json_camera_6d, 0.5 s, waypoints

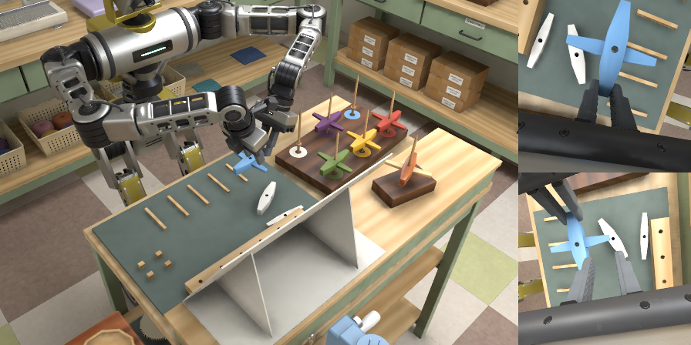R -11 -41 1212, 22 49 84, 72 50 -48, 28. L 14 -61 1329, -28 88 37, -73 -45 51, 16. Base. Camera 964, 0 -74 -67
{"right": {"position": [-0.011, -0.041, 1.212], "rotation": [0.657, -0.716, 0.238, 0.720, 0.501, -0.480], "gripper": 0.028}, "left": {"position": [0.014, -0.061, 1.329], "rotation": [-0.617, 0.129, -0.776, -0.735, -0.448, 0.509], "gripper": 0.016}, "base": [0.000, 0.000, 0.000]}

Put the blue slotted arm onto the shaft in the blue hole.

{"right": {"position": [0.001, -0.032, 1.189], "rotation": [0.378, -0.861, 0.341, 0.912, 0.282, -0.297], "gripper": 0.028}, "left": {"position": [0.054, -0.159, 1.301], "rotation": [-0.614, 0.132, -0.778, -0.735, -0.455, 0.502], "gripper": 0.000}, "base": [0.000, 0.000, 0.000]}
